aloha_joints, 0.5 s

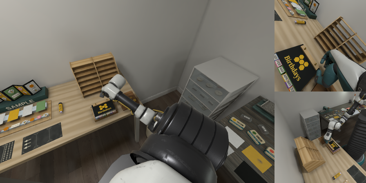R joints 9 25 99 22 -71 7, 489 -368 81, -1 1 -100, 100 -5 -1, 12, tips 18 28 107, 18 67 108, 6 44 74, -10 40 66, -21 39 59. Torso joints 459. Base. Head -55 48. Camera 36 -69 710, 39 -55 -74, -82 -58 0
[0.152, 0.443, 1.736, 0.386, -1.240, 0.124, 0.13, 0.018, 0.028, 0.107, 0.018, 0.067, 0.108, 0.006, 0.044, 0.074, -0.010, 0.040, 0.066, -0.021, 0.039, 0.059, 0.459, 0.000, 0.000, 0.000, -0.956, 0.836]

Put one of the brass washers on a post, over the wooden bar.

[0.077, 0.739, 1.695, 0.917, -1.122, -0.274, 0.13, 0.018, 0.028, 0.107, 0.017, 0.067, 0.109, 0.006, 0.043, 0.074, -0.010, 0.040, 0.065, -0.021, 0.039, 0.059, 0.459, 0.000, 0.000, 0.000, -0.955, 0.836]
